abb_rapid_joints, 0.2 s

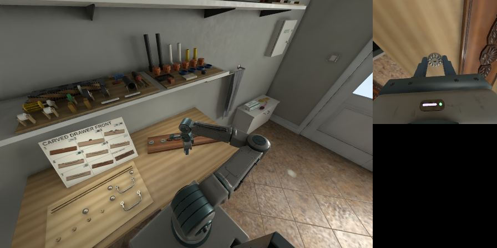R joints 99 89 90 128 -89 89 -30, 361 -245 87, -1 1 -100, 85 -52 -1, 36. Torso joints 598. Base. Camera -14 94 777, 55 -50 -67, -67 -74 0
MoveAbsJ [99.0,88.7,89.6,127.7,-88.8,89.1,-29.8], vmax, fine, tool0;
g_MoveTo 36.4;
Set_torso [598.0];
Set_base [0.0,0.0,0.0];

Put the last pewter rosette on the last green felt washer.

MoveAbsJ [101.9,88.9,89.9,119.2,-88.7,89.6,-41.7], vmax, fine, tool0;
g_MoveTo 23.2;
Set_torso [595.8];
